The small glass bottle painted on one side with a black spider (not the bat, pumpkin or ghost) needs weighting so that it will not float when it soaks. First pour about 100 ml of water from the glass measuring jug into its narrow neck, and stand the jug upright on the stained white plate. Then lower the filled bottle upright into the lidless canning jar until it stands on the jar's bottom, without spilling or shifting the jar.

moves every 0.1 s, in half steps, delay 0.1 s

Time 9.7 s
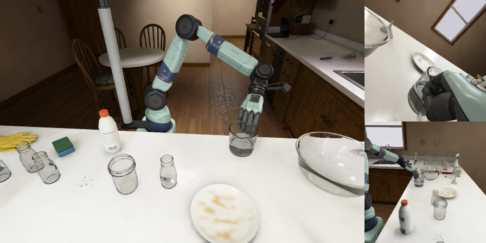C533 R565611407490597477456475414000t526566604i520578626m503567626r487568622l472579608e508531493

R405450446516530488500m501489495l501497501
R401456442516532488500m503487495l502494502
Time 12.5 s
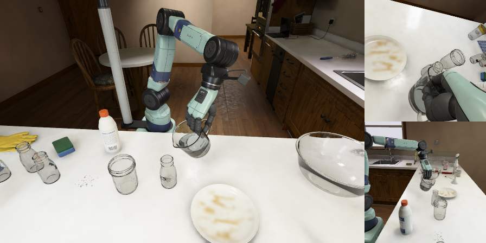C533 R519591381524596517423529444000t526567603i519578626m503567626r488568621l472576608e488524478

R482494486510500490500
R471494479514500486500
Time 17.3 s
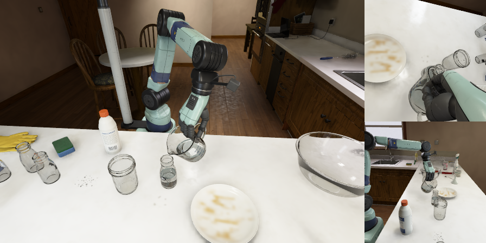C533 R514593378530593523426538445000t526567603i519578626m503567626r488568621l472575608e488525474

hold
hold
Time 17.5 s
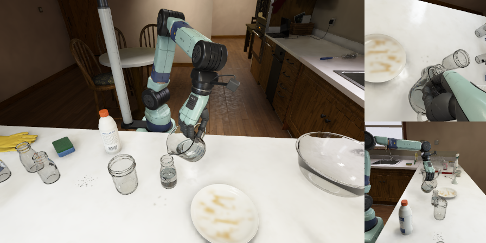C533 R514593378530593523426538445000t526567603i519578626m503567626r488568621l472575608e488525474

hold
hold
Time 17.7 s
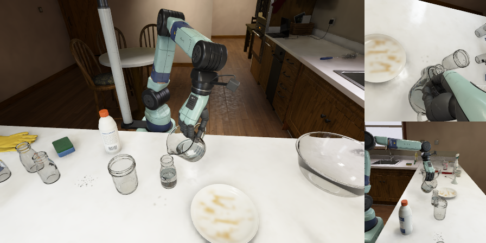C533 R514593378530593523426538445000t526567603i519578626m503567626r488568621l472575608e488525474

hold
hold
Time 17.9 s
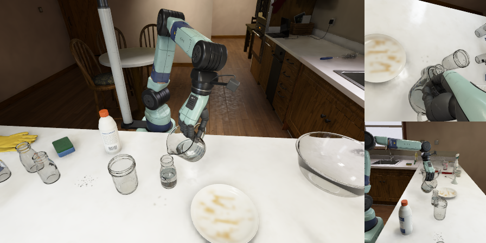C533 R514593378530593523426538445000t526567603i519578626m503567626r488568621l472575608e488525474

hold
hold
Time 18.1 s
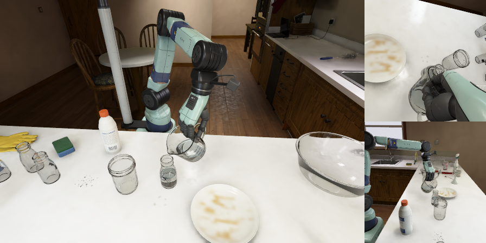C533 R514593378530593523426538445000t526567603i519578626m503567626r488568621l472575608e488525474

hold
hold
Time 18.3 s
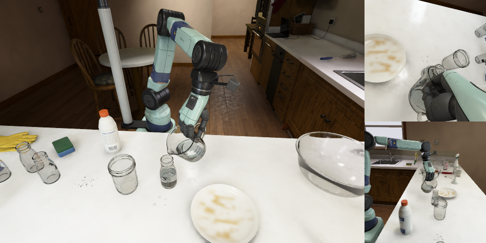C533 R514593378530593523426538445000t526567603i519578626m503567626r488568621l472575608e488525474

R504498504496500506500
R508500506494500510500
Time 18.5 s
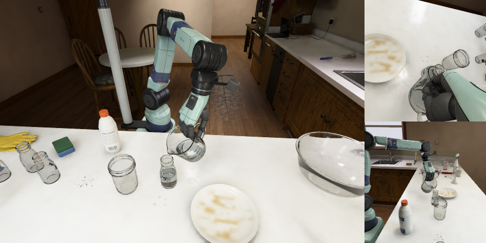C533 R514593378530593523426538445000t526567603i519578626m503567626r488568621l472575608e488525474

R518504514488500518500
R526508517483500524500
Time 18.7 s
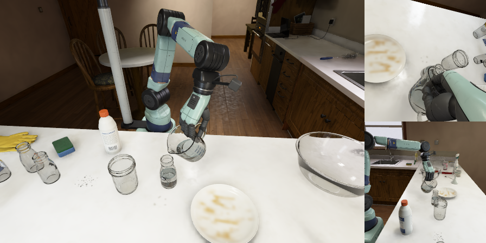C533 R515593378527594521424534444000t526567603i519578626m503567626r488568621l472575608e488524475

R537512527477498531500
R541514529475498537500
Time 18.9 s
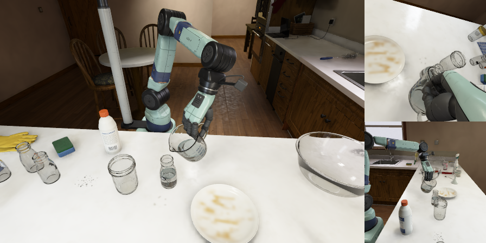C533 R517594380520597516422526443000t526567603i519578626m503567626r488568621l472575608e489524476

R545518523473498539500
R548522507471496539500
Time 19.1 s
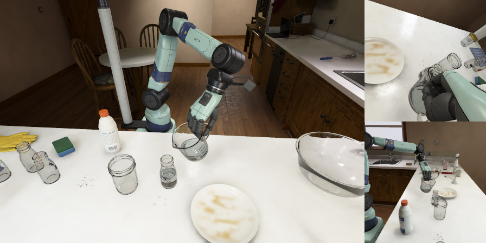C533 R520596382509599509421513441000t526567603i519578626m503567626r488567621l472575608e491525479

R551524469473490533500
R554528431479484525500r499501501l500501501
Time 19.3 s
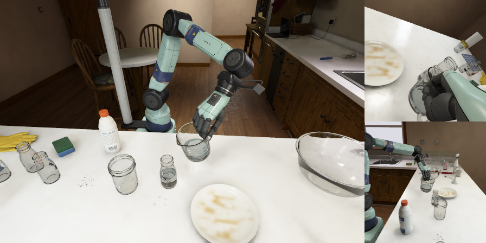C533 R523598382501600503420502440000t526567603i519578626m503567626r488567621l472575608e495526481

R553530399483478520500r499502502
R551532385484476516500r499503502
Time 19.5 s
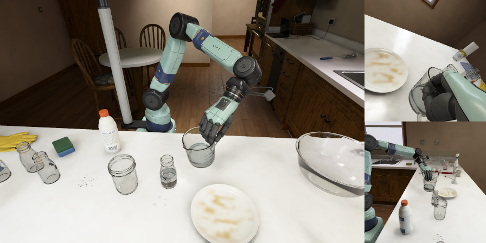C533 R529601375492599494424490436000t526567603i519578626m503566626r487567621l472576609e502529479

R551532381484474516500r500501500
R551532379484476516500r500499499
